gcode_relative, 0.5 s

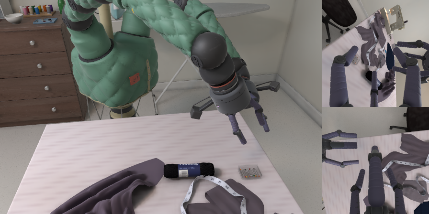R 778 -238 176, 35 31 -88, 90 -36 24, 68. L 777 -165 138, 63 -72 -28, 19 -21 96, 86. Camera 939 -767 591, -54 63 -56, 78 63 -3

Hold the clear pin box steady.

T1 G91 G1 X0.2 Y-0.1 Z-46.2
T2 G91 G1 X0.2 Y0.3 Z-46.2
